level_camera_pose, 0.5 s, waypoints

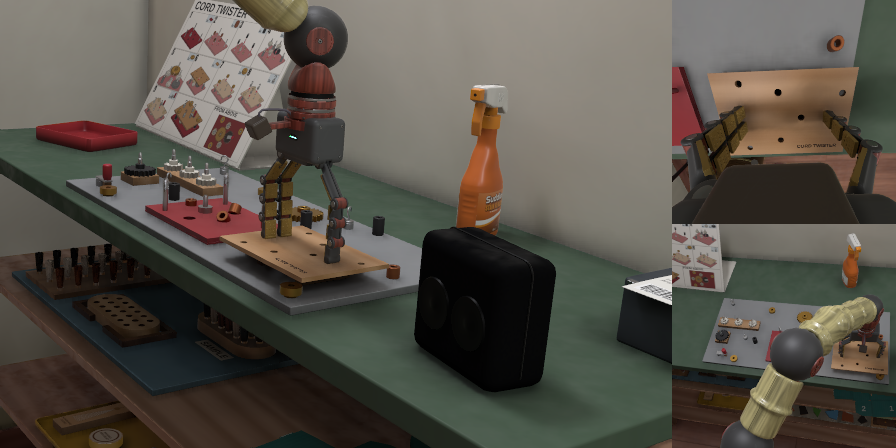R -19 385 1301, 0 100 0, 60 0 -80, 119. Base. Camera 435, 2 26 97, 100 -7 0
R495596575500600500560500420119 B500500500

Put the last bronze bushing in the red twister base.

R503588575499600500559500419078
